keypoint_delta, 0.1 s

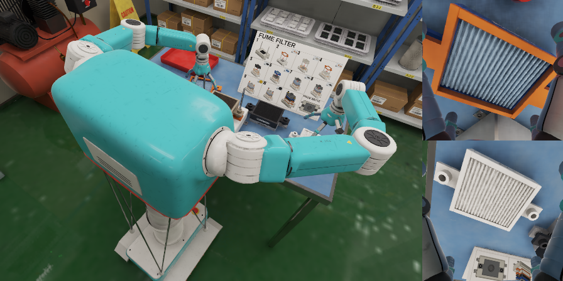R 496 720 623, 0 100 1, -62 -1 78, 126, tips 0 -86 114, 86 0 114, 0 86 114, -87 0 114. L 1 795 976, 0 100 0, 51 0 86, 126, tips 0 81 118, 86 0 115, 0 -81 118, -85 0 115. Base. Camera 836, 5 79 61, 100 -6 0

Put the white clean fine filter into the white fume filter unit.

R500500500t500500500i501500500m500501499r500500500 L501471501501499498497499501t500501500i496500503m500499500r504500503 B500500500
